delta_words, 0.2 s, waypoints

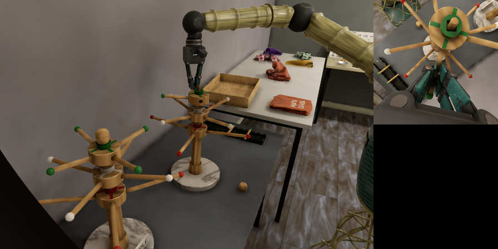R 35 361 1022, 3 99 -15, -99 0 -16, 10. Camera 756, 1 47 88, 100 -2 0

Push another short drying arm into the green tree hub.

R right 1 near 9 tipaway 0 close 10
